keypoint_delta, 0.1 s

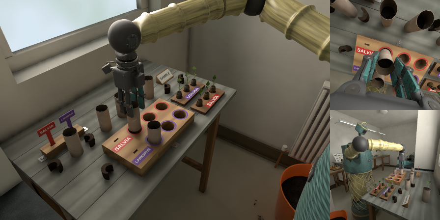R -108 457 593, 0 100 0, 58 0 81, 42. Camera 1451, 0 62 78, 100 0 0

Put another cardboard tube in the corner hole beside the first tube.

R500505499503501505498500497
